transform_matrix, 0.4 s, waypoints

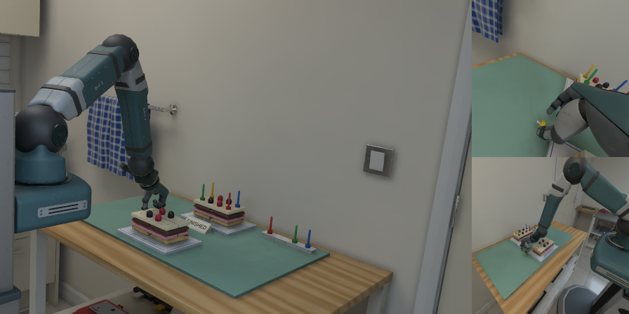R 585 228 49, 2 32 -95, 100 -4 1, 17, tips 15 24 124, 15 69 125, 6 43 74. Base. Camera -469 -996 572, 76 63 -19, 65 -75 10
matrix: 0.037 0.999 0.019 0.585 0.947 -0.041 0.319 0.228 0.319 0.006 -0.948 0.049; gripper: 0.017; thumb: 0.015 0.024 0.124; index: 0.015 0.069 0.125; middle: 0.006 0.043 0.074
base: 0.000 0.000 0.000

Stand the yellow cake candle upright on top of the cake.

matrix: 0.038 0.999 0.018 0.586 0.947 -0.042 0.318 0.228 0.318 0.005 -0.948 0.025; thumb: 0.015 0.025 0.124; middle: 0.006 0.044 0.074
